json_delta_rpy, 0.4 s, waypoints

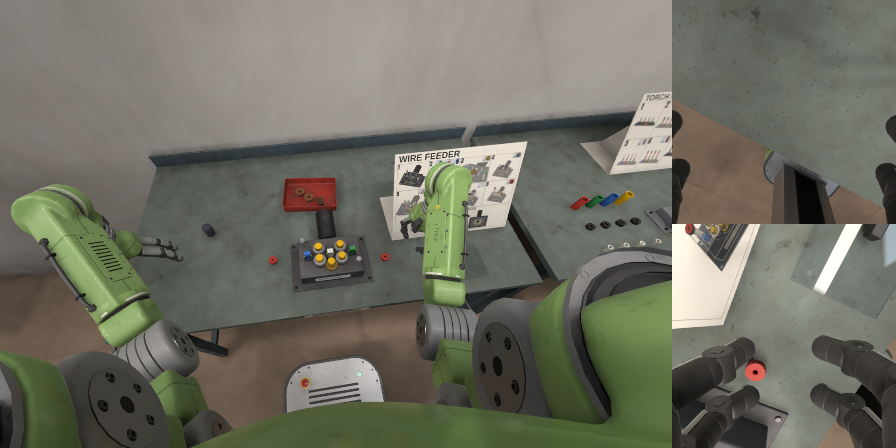R 443 -302 133, 0 1 -100, -90 -44 0, 36, tips 18 -26 146, 18 26 146, -18 26 146, -18 -26 147. L 419 423 205, 0 0 -100, 49 -87 0, 126, tips 18 74 147, 18 -74 147, -18 -74 147, -18 74 147. Base. Head -8 58. Camera 101 -9 825, 52 -7 -85, -14 -99 0

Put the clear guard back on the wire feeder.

{"right": {"position": {"x": -40.2, "y": -140.6, "z": -57.6}, "rotation": {"roll": -0.6, "pitch": -0.1, "yaw": -25.5}, "thumb": {"thumb_x": 0.0, "thumb_y": 0.7, "thumb_z": 0.3}, "index": {"index_x": 0.0, "index_y": -0.1, "index_z": 0.0}, "middle": {"middle_x": 0.0, "middle_y": 0.3, "middle_z": 0.1}, "ring": {"ring_x": 0.0, "ring_y": -0.4, "ring_z": -0.1}}, "left": {"position": {"x": 0.1, "y": -0.4, "z": 0.1}}, "base": {"forward": 0.1, "left": 0.1, "turn_left": 0.0}, "head": {"pan": -0.1, "tilt": -0.2}}
